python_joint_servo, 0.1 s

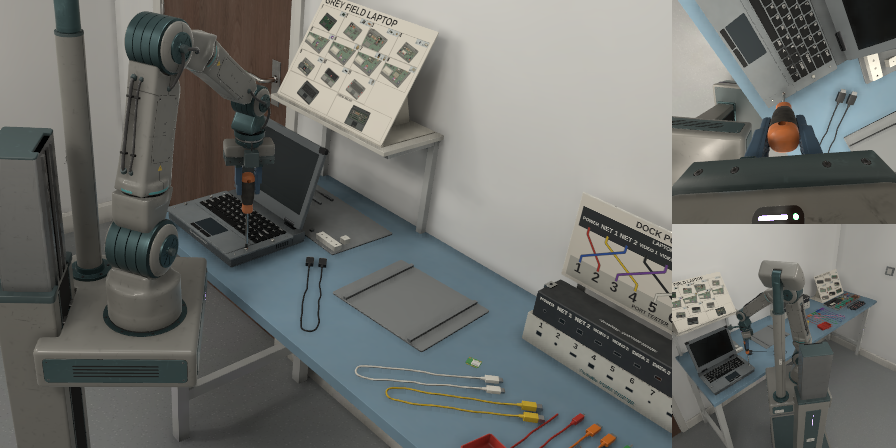R joints -65 6 -8 123 2 50 136, 258 324 204, 0 3 -100, 98 18 0, 31. Torso joints 490. Base. Camera 261 -1290 1013, 11 87 -48, 99 -9 8
arm.servo_j([-1.138, 0.104, -0.135, 2.138, 0.040, 0.876, 2.371])
arm.gripper.move(0.031)
torso.move(0.490)
base.move(0.000, 0.000, 0.000)

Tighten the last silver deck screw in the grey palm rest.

arm.servo_j([-1.158, 0.096, -0.151, 2.141, 0.029, 0.877, 2.685])
arm.gripper.move(0.022)
